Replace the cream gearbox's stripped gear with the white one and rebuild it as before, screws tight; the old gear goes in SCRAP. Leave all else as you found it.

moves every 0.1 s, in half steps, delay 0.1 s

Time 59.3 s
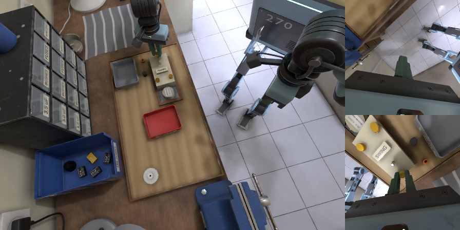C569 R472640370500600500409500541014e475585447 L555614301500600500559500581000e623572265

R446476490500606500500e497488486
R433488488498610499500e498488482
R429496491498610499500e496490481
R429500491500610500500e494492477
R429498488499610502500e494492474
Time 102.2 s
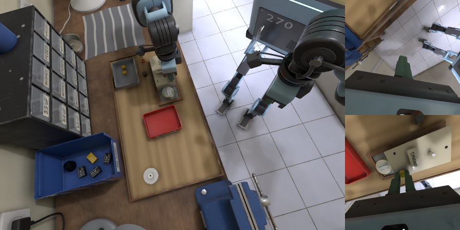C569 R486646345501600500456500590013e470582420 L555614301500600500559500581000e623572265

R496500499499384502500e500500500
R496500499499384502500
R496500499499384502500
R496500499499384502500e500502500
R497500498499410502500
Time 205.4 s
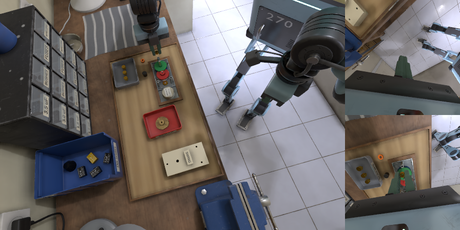C569 R475639361500600501597500524013e472589440 L555614302500600500559500581000e623571265

R518516430
R513526453
R506534480
R501528496
R499514502
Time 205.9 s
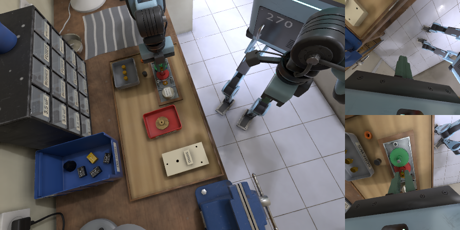C569 R477645353500600500597500524013e470591429 L555614302500600500559500581000e623571265

hold
hold
hold
R500502500
R501504498
R501508498
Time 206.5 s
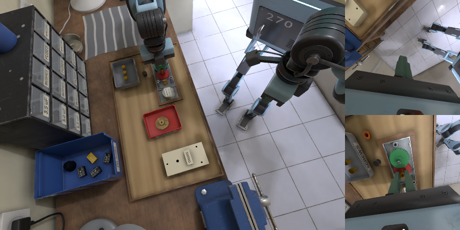C569 R477646353500600500597500524013e470591429 L555614302500600500559500581000e623571265

R501510498
R500512500
R500512500
R499510502
R500512500
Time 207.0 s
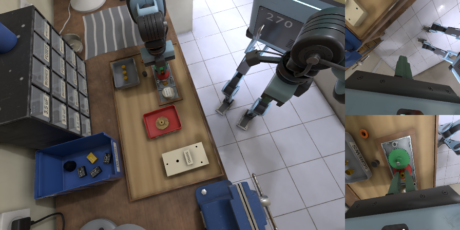C569 R477649353500600500597500524013e470592429 L555614302500600500559500581000e623571265

R500512500
hold
R500502500
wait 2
R500502500500500500540
R500502500500500500540
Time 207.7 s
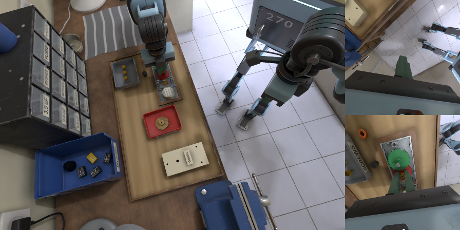C569 R477650353500600500597500524021e470593429 L555614302500600500559500581000e623571265

R500502500500500500535
R500500500
hold
hold
R498488499500498500500
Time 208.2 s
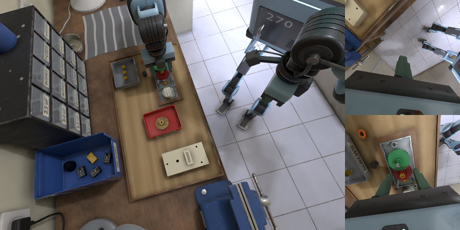C569 R477650353500600500597500524056e470593429 L555614302500600500559500581000e623571265

R500464500500490500500e500480500
R506452485500474500500
R516456451500456500500
R524470422500446500500
R527486407502440501500
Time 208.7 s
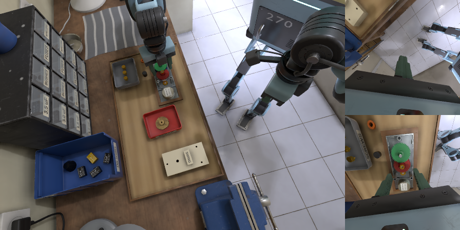C569 R480640343500600500585500552056e470588419 L555614302500600500559500581000e623571265

R527498403502438501500
R530500402500438500500
R530500402499440502500
R529500404499440502500e528490408
R529500404500438500500e536492408
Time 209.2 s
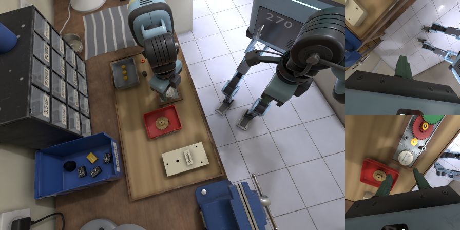C569 R488640316500600501542499591056e475588392 L555614302500600500559500581000e622571265

R527498403500438500500
R529502404499438502500
R529504404497440501500
R524512418497446501500
R518522442499458502500
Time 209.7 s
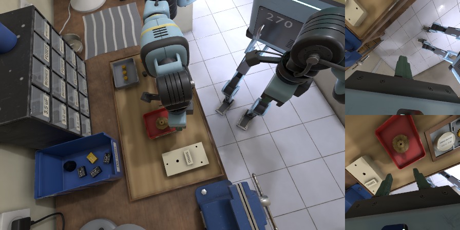C569 R495641290500600500486500599056e489588367 L555614302500600500559500581000e623571265

R510522468500474500500
R503512488500488500500
R498502499
hold
hold
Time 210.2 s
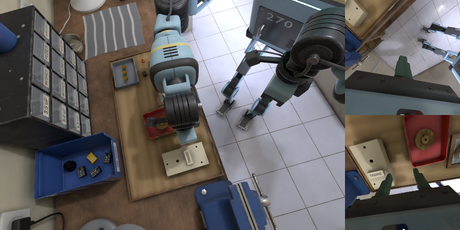C569 R497644286500600500474500597056e493590363 L555614302500600500559500581000e623571265

B502502500
B507508500
B514516501
B520523501
B524527501
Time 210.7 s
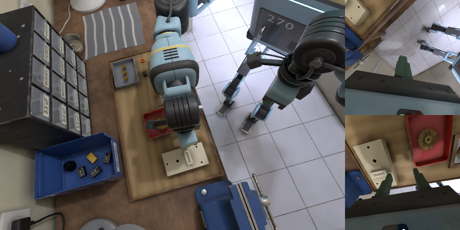C569 R498644281500600500474500597056e494590355 L556613297500600500559500581000e624571257

B523526501
B517520501
B510511500
hold
hold
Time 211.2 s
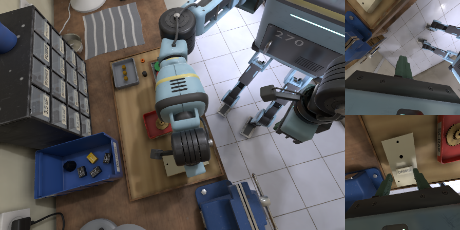C569 R501644265500600501474499596056e496590342 L559614281500600501559500581000e626571245

hold
hold
hold
hold
hold
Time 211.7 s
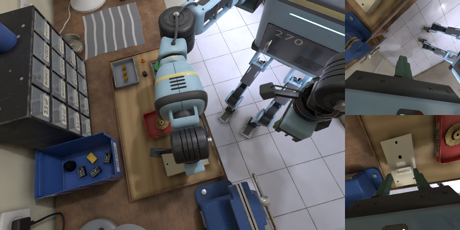C569 R500644266500600500474500597056e496590343 L558614282500600500559500581000e626571246

R498510503
R498522503
R498526503
R499522502
R499512502
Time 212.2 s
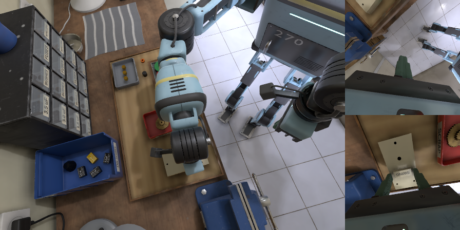C569 R500648267500600500474500597056e495592343 L558614282500600500559500581000e626571246

R500504500
hold
hold
R500500500500500500486
hold
hold
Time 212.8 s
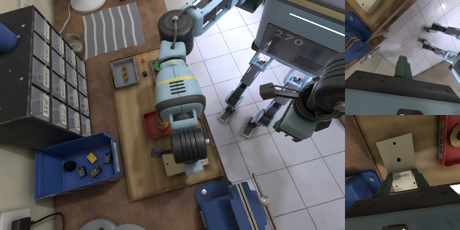C569 R500649267500600500474500597047e495592343 L558614282500600500559500581000e626571246

hold
R500498500
R500496500500500500493
R500480500500500500504
R500456500
R499434509498512499500
R495420521498530499500
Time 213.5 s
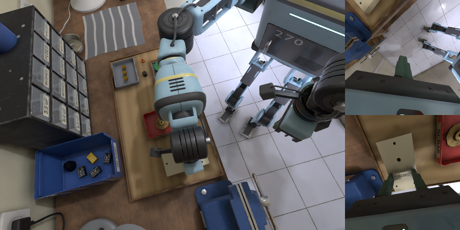C569 R500643267500600500475500597047e495588344 L558614282500600500559500581000e626571246

R487424544500542500500
R479448573501546498500
R476474592501546498500
R473492600501546498500
R473500600500546500500
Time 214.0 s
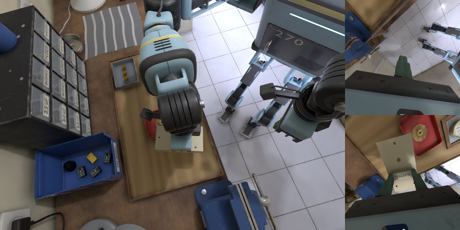C569 R494628287500600500520500598047e482583363 L558614282500600500559500581000e626571246

R473500600500548500500
R472500602501548498500
R472502602501546498500e475498601
R473502600501546498500
R473500600501548498500
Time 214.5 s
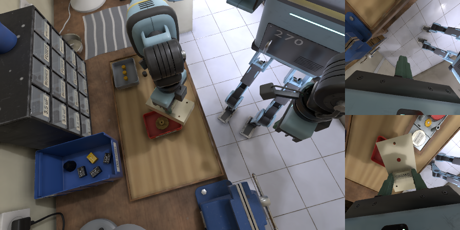C569 R488628312500600499557501582047e474583391 L558614282500600500559500581000e626571246

R473502600501548498500
R473500600500546500500
R473502600500546500500
R473508600500546500500
R478524586501544498500
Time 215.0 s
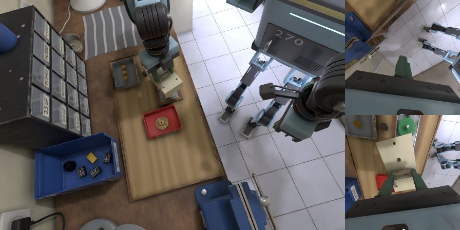C569 R480629340500600499587501549047e476587419 L558614282500600500559500581000e626571246

R482544563501540498500
R488548535502528501500
R495534514502514501500
R499516502
R500506500
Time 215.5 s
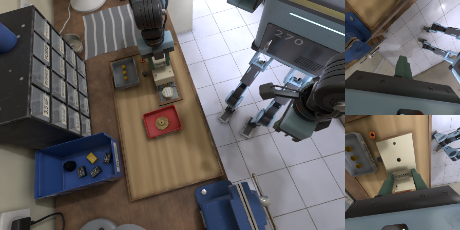C569 R477638352500600500597500524047e478590429 L558614282500600500559500581000e626571246

hold
hold
hold
R501500498
R501502498
R501506498
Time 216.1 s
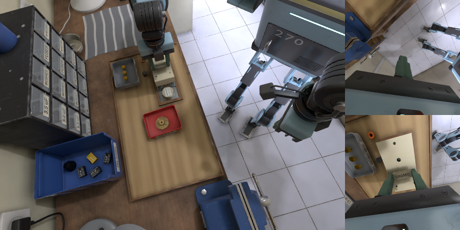C569 R477639352500600500597500524047e478590429 L558614282500600500559500581000e626571246

R500510500
R500512500
R500510500
R500510500
R500510500
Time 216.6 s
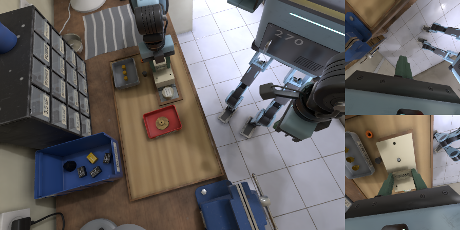C569 R477642352500600500597500524047e478591429 L558614282500600500559500581000e626571246

R500510500
R500510500
R500512500
R500512500
R500512500
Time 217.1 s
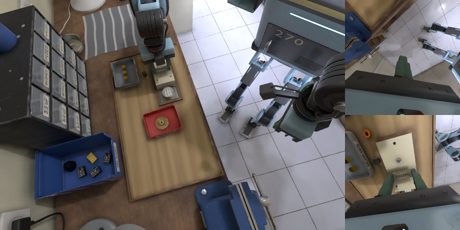C569 R477646352500600500597500524047e478592429 L558614282500600500559500581000e626571246

R500510500
R500508500
R500506500
hold
R500500500
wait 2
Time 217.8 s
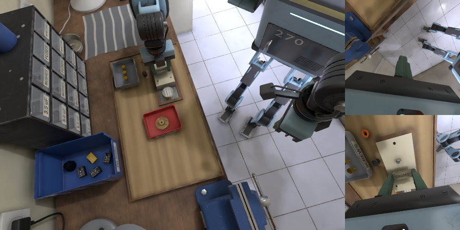C569 R477646352500600501597500524047e478592429 L558614282500600500559500581000e626571246

hold
hold
hold
R500500500498500499510
hold
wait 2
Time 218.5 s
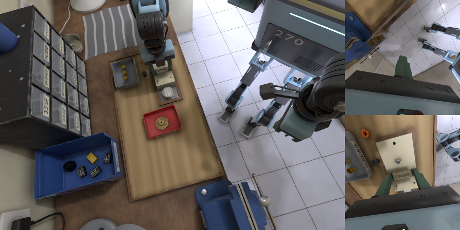C569 R477646352500600500597500524057e478592429 L558614282500600500559500581000e626571246

R500490500
R500474500
R480466501
R445472499
R420486497
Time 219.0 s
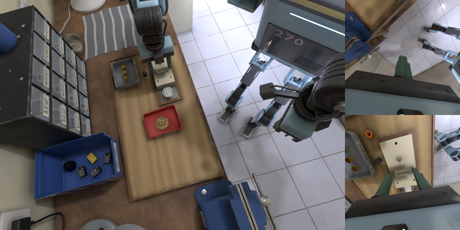C569 R474641352500600499597500524057e478591429 L559614282500600500559500581000e626571246

R409494496
R409498496
R409502496
R410512497
R416526499
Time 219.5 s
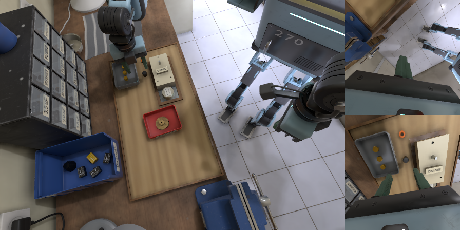C569 R449640351501600500597499524057e476591422 L558614282500600500559500581000e626571246

R436536498
R465540498
R487532498
R497516501
hold
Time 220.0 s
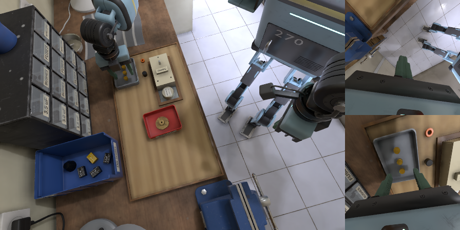C569 R438649351500600500597500524057e475594418 L558614282500600500559500581000e626571246

hold
R498508499500502500467e499494497
R499518497
R501522498
R502524501
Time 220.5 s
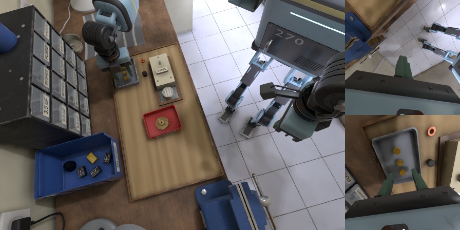C569 R438652351500600500597500523027e475594418 L558614282500600500559500581000e626571246

R500512500
R500504500
hold
hold
R500500500502500501488
hold
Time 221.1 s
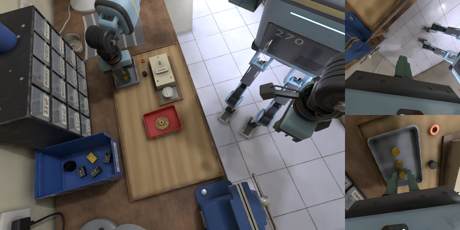C569 R438654351500600500597500524015e475594418 L558614282500600500559500581000e626571246

R500500500500500500500
R500500500500500500496
R500498500
R500496500
R500484500500490500500
R500464500500470500500
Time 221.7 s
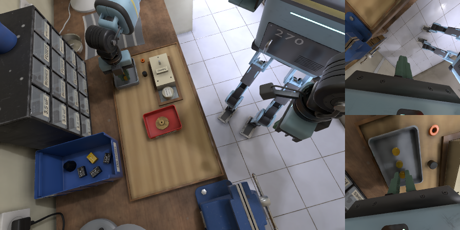C569 R438652351500600500596500527014e475594418 L558614282500600500559500581000e626571246

R506446499500444500500
R516436498500418500500
R534442496500404500500
R552458494500400500500
R563474492502398501500
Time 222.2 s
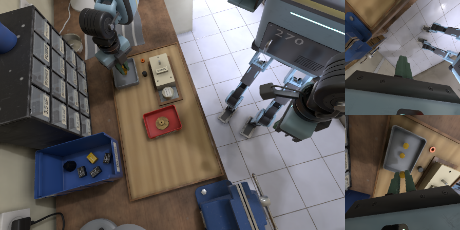C569 R446637350500600500543500590014e476591420 L558614282500600500559500581000e626571246

R571488492502398501500e502492511
R573496492500398500500e504492515
R573498492500398500500
R573500489500400500500
R574504490503400499500
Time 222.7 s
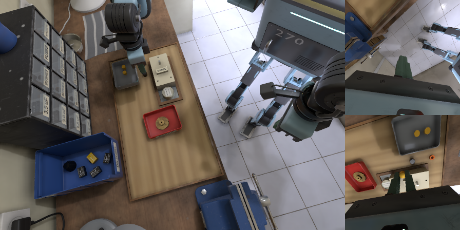C569 R465636348499600499458500591014e476590423 L558614282500600500559500581000e626571246

R573500489503398499500
R572502491500398500500
R568510493500402500500e498498492
R562518494500408500500e498498489
R545518494500432500500e498502489
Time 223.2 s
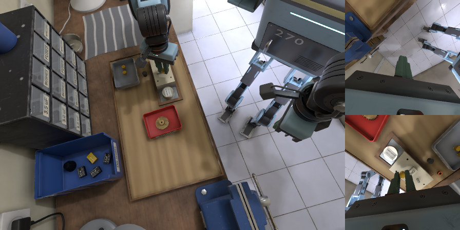C569 R484638345500600500402500519014e476590421 L558614282500600500559500581000e626571246

R518514498500468500500
R503508499
hold
R500500500500500500500
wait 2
R498502499
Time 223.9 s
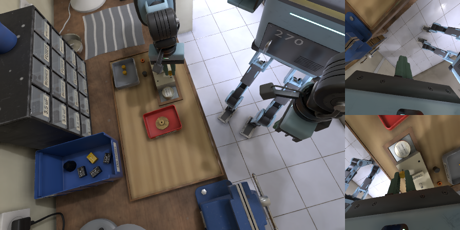C569 R486640345500600500400500505014e476591421 L558614282500600500559500581000e626571246

R499504502
R499508502
R500510500
R500510500
R500510500
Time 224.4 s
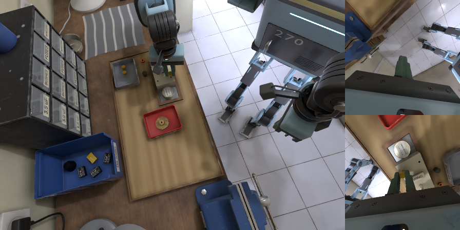C569 R486642345500600500400500505014e476591421 L558614282500600500559500581000e626571246

R500512500
R500512500
R500510500
R500510500
R500508500
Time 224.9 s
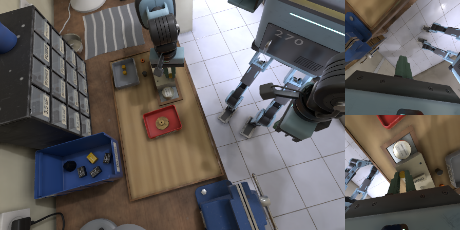C569 R486645345500600499400500505014e476592421 L558614282500600500559500581000e626571246

R500504500
hold
hold
R500504500501550498500
R500504500501598498500
R500504500500616500500e500498500
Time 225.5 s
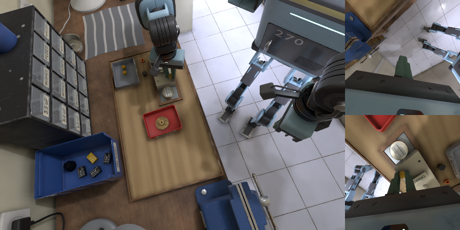C569 R486645345500600500413500550014e476593421 L559614282500600500559500581000e626571246

R500504500498618499500
R500504500499618497500
R500504500499618497500
R500504500498618499500e500496500
R500504500498618499500
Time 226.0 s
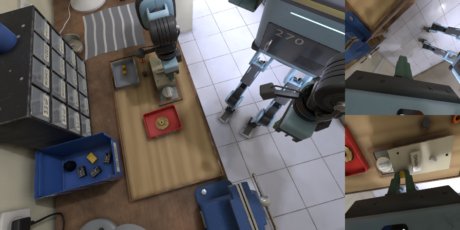C569 R486645345500600500495500600014e476592421 L558614282500600500559500581000e626571246

R500504500498618499500
R500504500499618497500
R500504500499618497500
R500504500498618499500e501496498
R500504500500618500500
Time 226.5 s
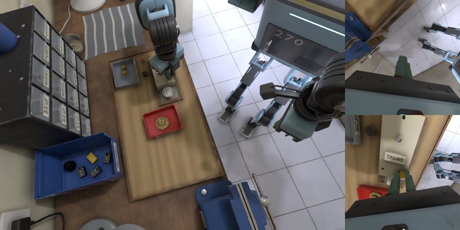C569 R486645345500600500592500539014e476592421 L558614282500600500559500581000e626571246

R500504500500618500500
R500504500498618499500
R500504500498618499500e500498500
R500504500499618497500
R500504500499616497500
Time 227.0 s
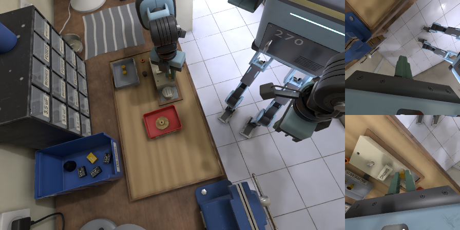C569 R486645345500600500582500443014e476592421 L559614282500600500559500581000e626571246

R500504500500616500500
R500504500500618500500e500498500
R500504500498618499500
R500504500499616497500
R500504500499616497500
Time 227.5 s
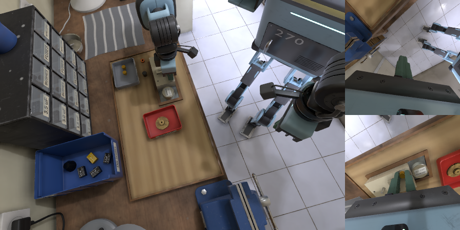C569 R486645345500600500485500401014e476593421 L559614282500600500559500581000e626571246

R500504500498618499500e500496500
R500504500498618499500
R500504500499608497500
R500504500501568498500
hold
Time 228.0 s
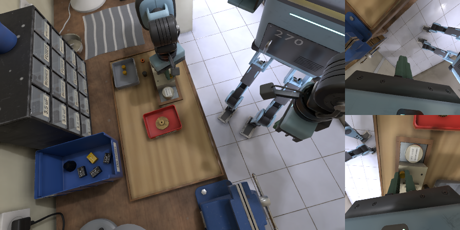C569 R486646345500600500411500455014e476592421 L558614282500600500559500581000e626571246

R500504500500504500500
hold
hold
R500500500500500500500
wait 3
R500502500500456500510
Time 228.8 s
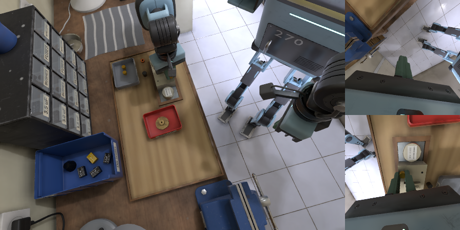C569 R486646345500600500409500457014e476593421 L558614282500600500559500581000e626571246

R500504500500414500507
R500502500502398501500
R500500500502392501500
R500500500500388500500e500496500
R500500500500388500500
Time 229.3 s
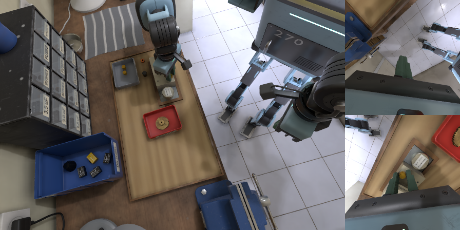C569 R486646345500600501482501402021e476593421 L558614282500600500559500581000e626571246

R500498500499388502500
R500500500499388502500
R500502500502388501500e500496500
R500500500502388501500
R498500499500388500500
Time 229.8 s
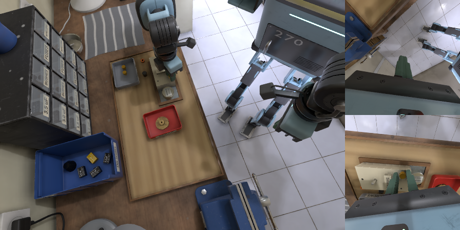C569 R486646345500600500577500436021e476593421 L558613282500600500559500581000e626571246

R500502500500388500500
R500500500499388502500
R500500500501388503500e500496500
R500500500502388501500
R500500500502388501500
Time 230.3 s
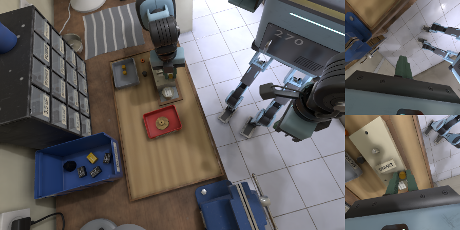C569 R486646345499600500596501526021e476593421 L558614282500600500559500581000e626571246

R500500500500386500500
R500500500500386500500e500496500
R500500500502388501500
R500500500502388501500
R500500500500388500500
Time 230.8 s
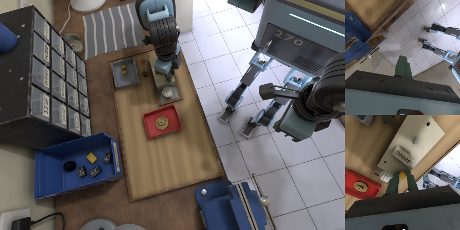C569 R486646345500600500523500597021e476593421 L558614282500600500559500581000e626571246

R500500500500388500500
R500500500502388501500e499494497
R500500500502388501500
R500500500500386500500
R502502501500388500500
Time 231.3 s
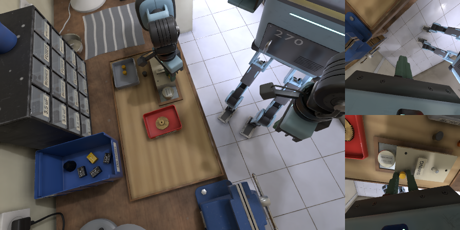C569 R486646345501600500419500558021e476593421 L558614282500600500559500581000e626571246

R500500500499388502500
R500500500501408503500e500496500
R500500500502454501500
R500498500500488500500
R500500500
